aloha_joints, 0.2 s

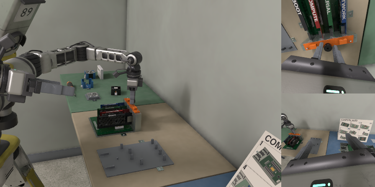R joints 8 75 52 140 -80 71 11, 337 -254 418, 83 48 -29, 54 -81 22, 110. L joints 92 63 -90 87 -89 92 -157, 475 378 121, 0 0 -100, 2 100 0, 32. Torso joints 413. Base. Camera 542 -867 665, -2 93 -38, 100 4 5
[1.606, 1.095, -1.575, 1.516, -1.556, 1.598, -2.746, 0.29, 0.144, 1.314, 0.903, 2.445, -1.392, 1.240, 0.186, 1.00, 0.413, 0.000, 0.000, 0.000]

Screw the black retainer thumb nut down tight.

[1.633, 1.095, -1.608, 1.517, -1.543, 1.590, -2.274, 0.29, 0.146, 1.320, 0.903, 2.441, -1.389, 1.239, 0.187, 1.00, 0.411, 0.000, 0.000, 0.000]
